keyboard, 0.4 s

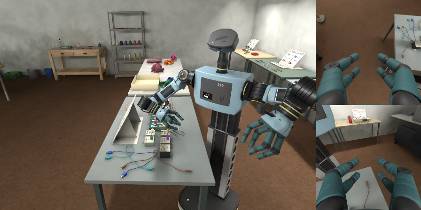R 101 546 915, 84 44 -32, -36 0 -93, 40, tips 19 -28 131, 19 28 131, -19 28 131, -19 -28 131. L 291 385 491, -56 83 -2, -4 0 100, 40, tips 19 28 131, 19 -28 131, -19 -28 131, -19 28 131. Base. Camera 888, -1 43 90, 100 2 0

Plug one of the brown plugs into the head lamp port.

R> d23 f108 s5 k1 q4 l2 x13 thumb 0 5 0 index 0 -4 0 middle 0 -3 1 ring 0 4 0 L> x1
